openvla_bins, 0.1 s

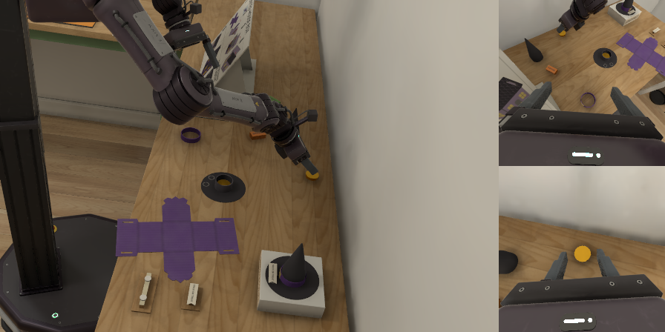R 165 -9 1494, 53 54 65, 25 64 -73, 54. L -138 -266 1504, 42 90 11, -68 39 -62, 110. Base. Camera 965, 13 -77 -63

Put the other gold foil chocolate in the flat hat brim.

130 130 131 128 127 127 116 128 128 128 128 128 128 255 128 128 128
